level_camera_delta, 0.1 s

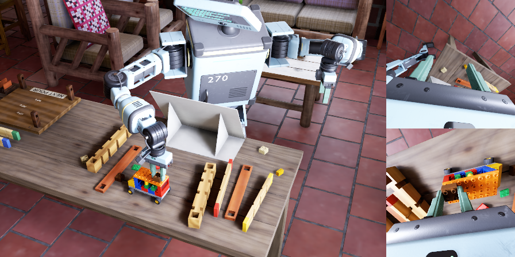R -160 1115 1238, -2 100 0, -88 -1 47, 31. L 526 932 1521, -1 100 -1, -8 -1 -100, 75. Base. Camera 1244, -1 58 81, 100 2 0

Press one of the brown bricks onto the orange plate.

R500502500500499500470 L500500500
